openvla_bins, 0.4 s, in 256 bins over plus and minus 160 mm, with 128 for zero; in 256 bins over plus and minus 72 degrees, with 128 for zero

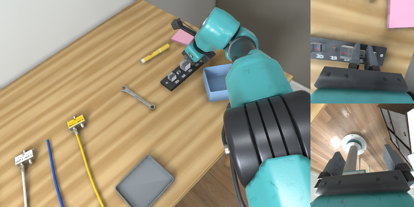R 476 -105 435, 15 56 82, 94 -35 7, 94. L 123 -156 773, -20 20 96, 73 -63 28, 14. Camera 596, -15 -56 -82

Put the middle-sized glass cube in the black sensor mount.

128 128 128 128 128 128 255 126 122 118 128 128 128 79
